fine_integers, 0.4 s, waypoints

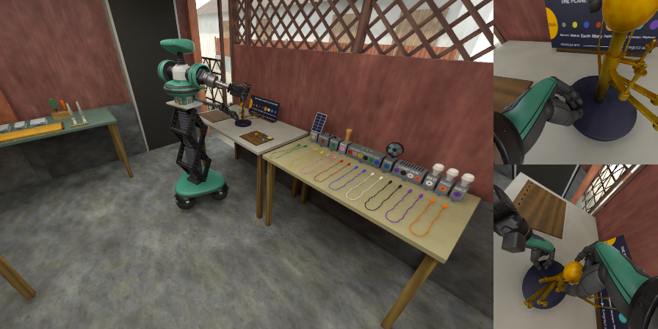R 478 -256 1010, -1 0 -100, 57 82 -1, 35, tips 16 13 125, 15 81 125, 6 43 72, -10 40 63, -22 40 56. L 453 -198 841, 13 -52 -85, -97 -26 0, 6, tips 15 -36 124, 24 -57 125, 6 -57 125, -10 -41 66, -22 -39 60. Base. Camera -1255 -1616 1659, 68 51 -53, 60 -80 -1
47763,-25580,101024,-9428,-29816,45,3474,1600,1256,12464,1502,8121,12544,644,4340,7205,-997,4025,6332,-2192,4002,5627,45348,-19819,84068,21636,-16620,6221,597,1480,-3622,12425,2380,-5725,12542,619,-5713,12531,-978,-4066,6618,-2156,-3920,5963,0,0,0

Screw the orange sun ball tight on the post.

47896,-25755,100921,-9265,-29789,33,2275,1549,2269,12463,1503,7008,12544,645,4336,7331,-996,4029,6622,-2092,3868,5935,45322,-19587,82848,21706,-16555,6028,1468,1534,-3608,12499,2406,-5703,12602,642,-7409,13133,-979,-4067,6627,-2118,-3921,6010,6,2,2
